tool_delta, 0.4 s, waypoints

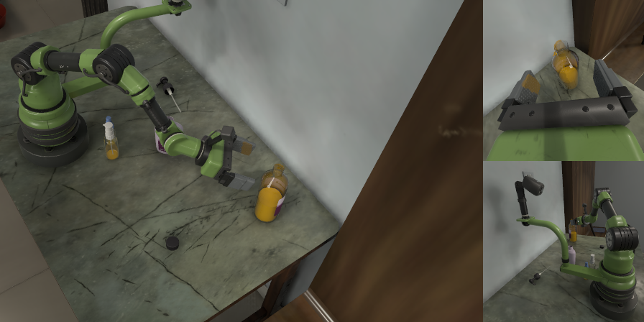R 121 876 697, 94 33 -3, -3 0 -100, 94. Camera 1067, 10 77 63, 99 -12 0

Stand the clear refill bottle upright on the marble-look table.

done
